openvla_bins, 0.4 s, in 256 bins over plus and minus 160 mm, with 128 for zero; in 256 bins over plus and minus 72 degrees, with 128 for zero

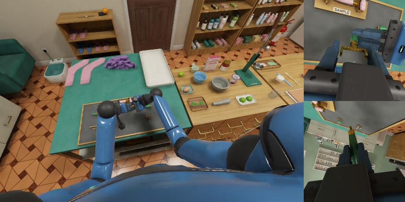R -163 52 795, -84 40 37, 40 91 -8, 17. L -173 51 723, 3 7 100, 97 -23 -1, 62. Base. Camera 839, 0 -55 -83

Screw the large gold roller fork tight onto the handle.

128 128 128 128 128 129 0 128 129 128 128 127 127 107 128 128 128
